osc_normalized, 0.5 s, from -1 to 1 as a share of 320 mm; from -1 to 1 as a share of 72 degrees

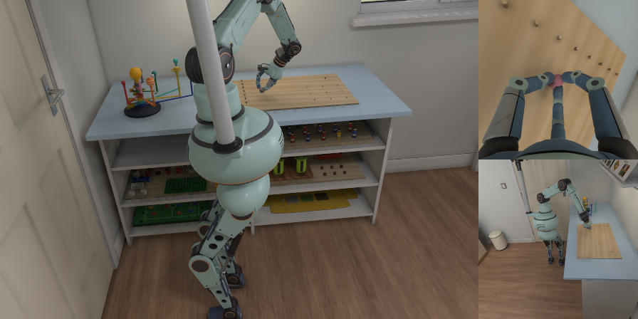R -154 -549 835, 51 -15 -85, 6 -98 21, 14, tips 0 -16 146, 14 7 146, -12 7 146. Base. Camera -241 1150 1536, 11 -83 -54, -99 -10 -5

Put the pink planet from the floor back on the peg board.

[0.001, -0.002, -0.060, 0.000, 0.000, 0.000, 0.99, 0.000, 0.000, 0.000, 0.000, 0.000, 0.000, 0.000, 0.000, 0.000, 0.000, 0.000, 0.000]
